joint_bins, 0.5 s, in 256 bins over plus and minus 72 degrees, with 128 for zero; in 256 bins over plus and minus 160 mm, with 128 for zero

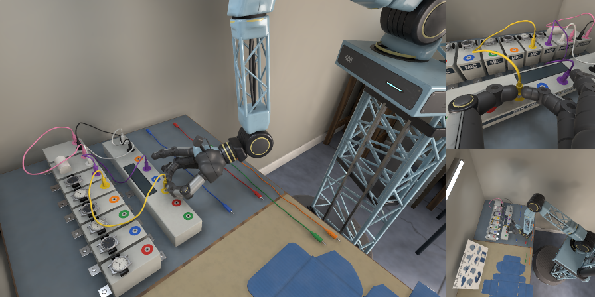R joints -3 70 11 119 6 -73 79, 755 130 71, 89 8 -44, 9 -100 1, 4, tips 0 -17 158, 30 95 176, 0 11 161, -30 95 176. Torso joints 695. Base. Camera 756 662 612, -22 -76 -61, -97 21 9

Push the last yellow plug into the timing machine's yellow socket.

128 129 128 127 128 128 128 0 128 132 125 128 128 128 128 122 124 128 128 128 128 128 128 128
